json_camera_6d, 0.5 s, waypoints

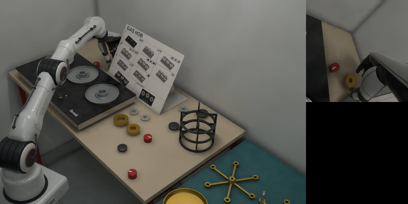R -222 -233 2155, 23 81 55, 15 -59 80, 38, tips 21 25 177, 22 108 178, 9 62 106, -14 57 93, -30 56 84. Base. Camera 1187, 0 -79 -61
{"arm": {"position": [-0.222, -0.233, 2.155], "rotation": [-0.962, 0.095, 0.256, 0.154, -0.585, 0.796], "gripper": 0.038, "thumb": [0.021, 0.025, 0.177], "index": [0.022, 0.108, 0.178], "middle": [0.009, 0.062, 0.106], "ring": [-0.014, 0.057, 0.093], "little": [-0.030, 0.056, 0.084]}, "base": [0.000, 0.000, 0.000]}

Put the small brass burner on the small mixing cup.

{"arm": {"position": [-0.222, -0.227, 2.159], "rotation": [-0.960, 0.100, 0.260, 0.155, -0.585, 0.796], "gripper": 0.039, "thumb": [0.021, 0.024, 0.177], "index": [0.022, 0.108, 0.178], "middle": [0.009, 0.062, 0.106], "ring": [-0.014, 0.057, 0.093], "little": [-0.030, 0.056, 0.084]}, "base": [0.000, 0.000, 0.000]}
